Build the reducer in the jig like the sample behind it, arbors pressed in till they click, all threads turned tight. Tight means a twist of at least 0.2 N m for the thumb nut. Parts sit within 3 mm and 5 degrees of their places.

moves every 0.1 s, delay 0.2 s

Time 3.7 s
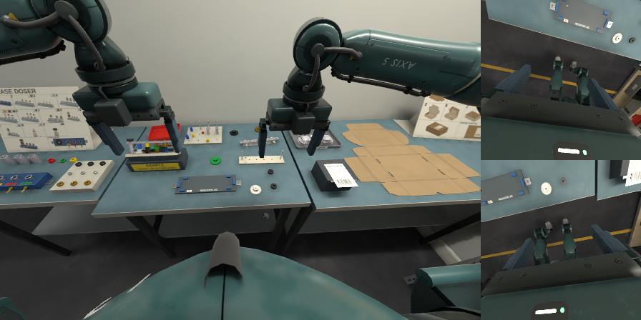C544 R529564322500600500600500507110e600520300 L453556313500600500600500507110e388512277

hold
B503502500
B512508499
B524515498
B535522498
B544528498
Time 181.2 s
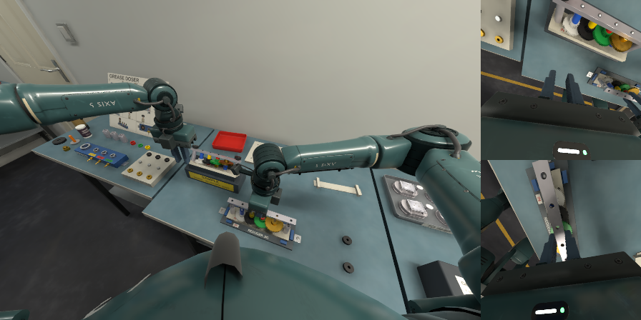C544 R516613310501600501536499593017e590550307 L454593342500600500597500477021e399526292

R498502499
R500503500
R500504500499499500500
R500504500
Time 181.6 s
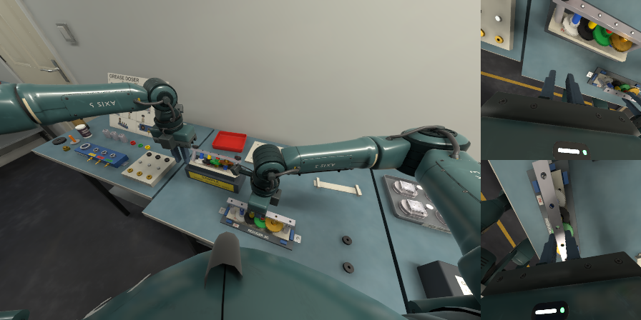C544 R516614309500600501537499593017e590551307 L454592342500600500597500477021e399526292

R500505500500500500500
R500505500
R500505500
R500504500500499500500
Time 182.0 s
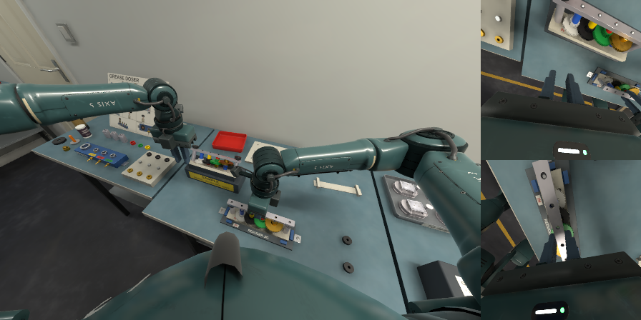C544 R516616309500600500537500593017e590552307 L454593342500600500597500477021e399526292

R500503500500500500500
R500502500500502500500
R499501500500501500500
R499501500500498500500
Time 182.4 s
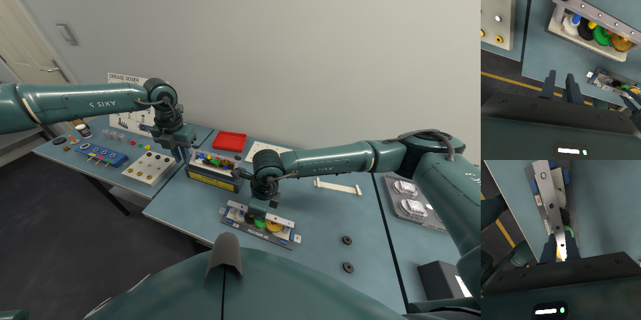C544 R516617309500600500537500593017e590552307 L454593342500600500597500477021e399526292

R500501500500499500500
R500501500500502500500
R500501500500501500500
R501501500500499500500
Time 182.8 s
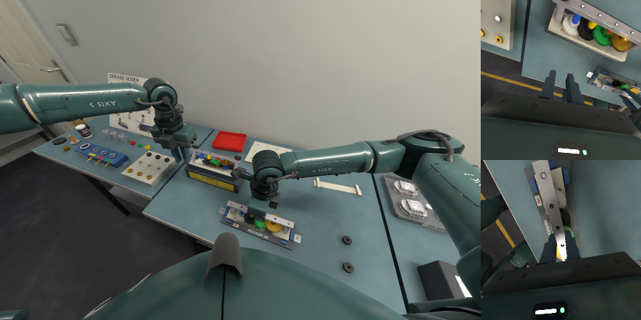C544 R516618309500600500537500593017e590553307 L454593342500600500597500477021e399526292

R501503500
R500505500
hold
hold
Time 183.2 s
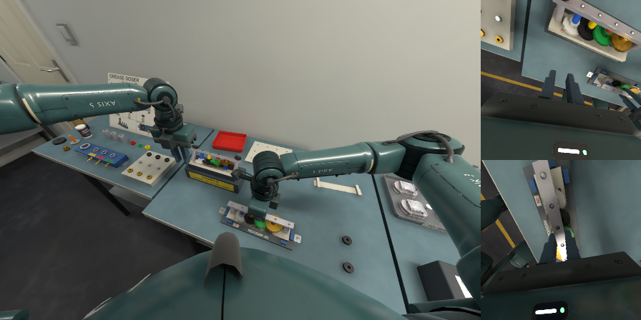C544 R516619310500600500537500593017e590553307 L454592342500600500597500477021e399526292

hold
hold
R500500500500500500511
hold
hold
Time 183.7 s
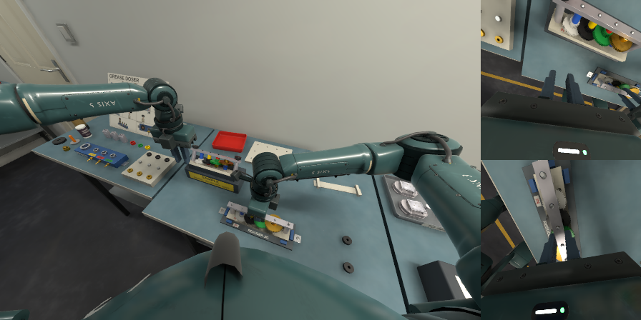C544 R516619309500600500536500593022e590553307 L454593342500600500597500477021e399526292

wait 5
R500494500
R500485500
R500478500
R500476500
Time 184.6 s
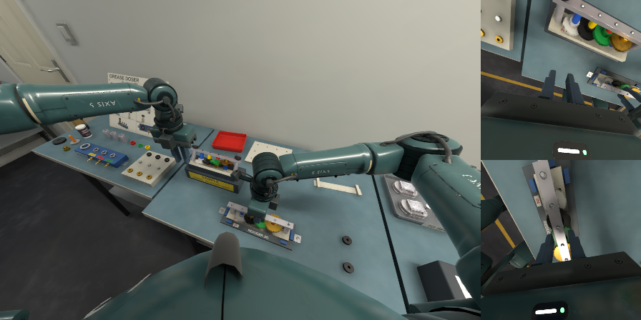C544 R516618309500600500536500593028e590552307 L454593342500600500597500477021e399526292

R500482500
R501491500
R500498500
hold
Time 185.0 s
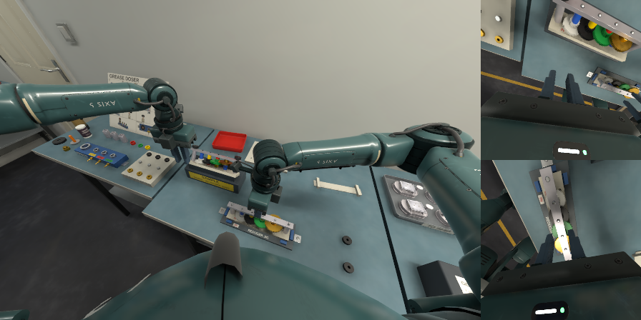C544 R516610309500600500536500593028e590549307 L454593342500600500597500477021e399526292

hold
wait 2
R500501500
hold
hold
